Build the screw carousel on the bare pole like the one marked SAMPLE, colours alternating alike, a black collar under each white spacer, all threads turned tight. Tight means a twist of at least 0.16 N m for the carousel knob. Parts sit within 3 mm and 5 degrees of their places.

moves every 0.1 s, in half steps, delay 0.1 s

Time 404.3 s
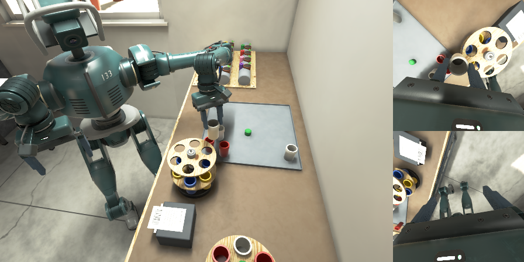C544 R407616343501600499411500454110e334574340 L503634393507598481405500469045e523605468

L438516494500518502500
L468518497
L490514498
L498508498500500500500
L500504500
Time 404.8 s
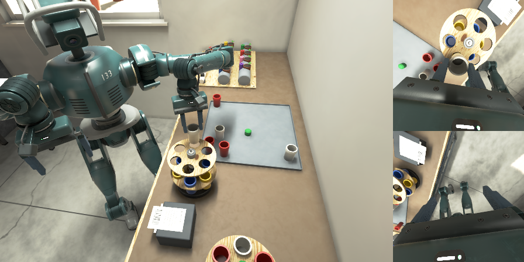C544 R407616343501600499411500454110e334574340 L491637391504598480402500479045e524606465

L500502500
hold
hold
L502508500
L502518502
L500522502
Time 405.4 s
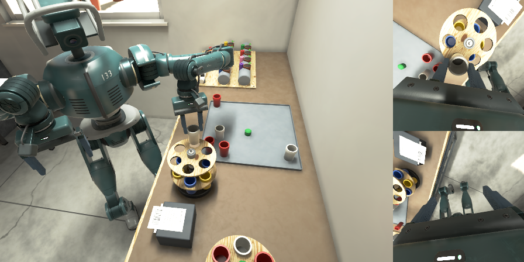C544 R407616343501600499411500454110e334574340 L492638391504598480402500480045e524606465

L500524500
L500534500
L500546500
L500548500
L500542500
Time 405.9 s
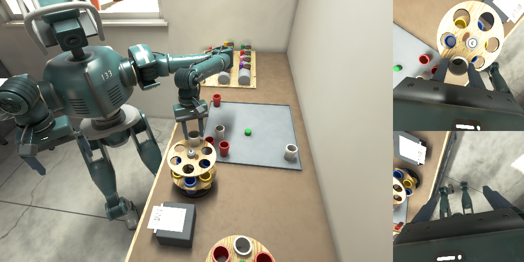C544 R407616343501600499411500454110e334574340 L492648391504598481402500480045e524610468

L500530500
L500516500
hold
hold
hold
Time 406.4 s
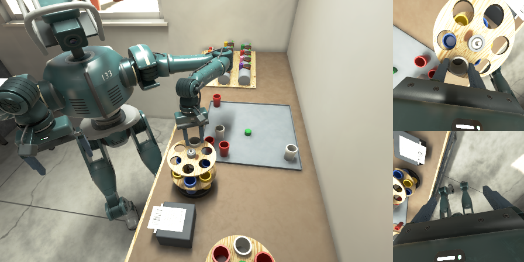C544 R407616343501600499411500454110e334574340 L492653391504598480402500479045e524611468

L500500500500500500510
L500500500500500500508
hold
hold
L501488504502498500500
